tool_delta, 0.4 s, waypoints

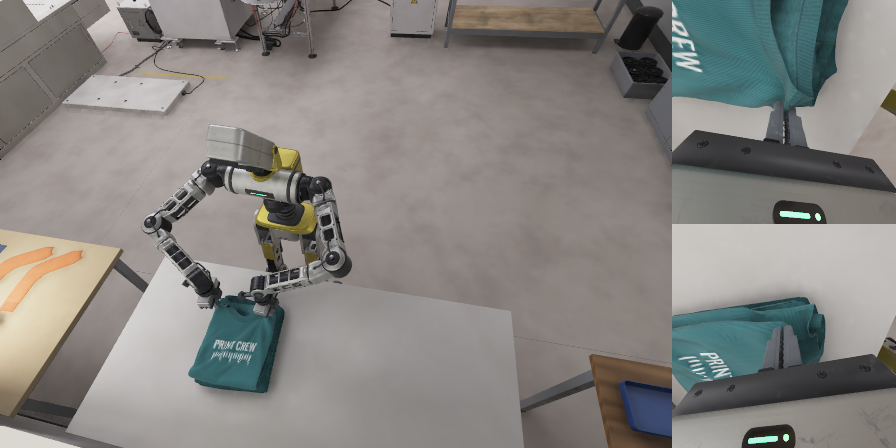R -560 1272 547, 0 100 -5, 6 5 100, 3. L -334 1270 509, -1 100 -5, 29 5 96, 4. Base. Camera 1391, -5 81 59, 100 6 0

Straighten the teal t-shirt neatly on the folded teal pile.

R501510497505500500502 L502507496507500500498 B500500500
